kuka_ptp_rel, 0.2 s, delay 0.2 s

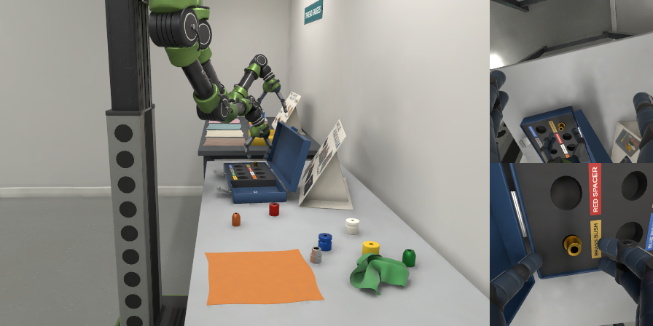R joints -68 39 53 -30 -76 -116, 352 351 904, -10 -2 -99, -99 -13 11, 58, tips 0 -39 145, 12 35 147, -12 35 147. L joints 55 27 105 40 -110 131, 425 602 1087, 0 0 -100, 97 -26 0, 126, tips 0 75 145, 12 -74 147, -12 -74 147. Torso joints 689. Base. Camera 311 -1591 1351, -1 97 -24, 100 1 1

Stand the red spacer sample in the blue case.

R: PTP_REL {A1 1.64, A2 -6.05, A3 9.85, A4 -0.07, A5 -3.05, A6 -2.29}
R: GRIP(56.2)
L: PTP_REL {A1 0.03, A2 0.03, A3 -0.11, A4 0.01, A5 0.04, A6 -0.05}
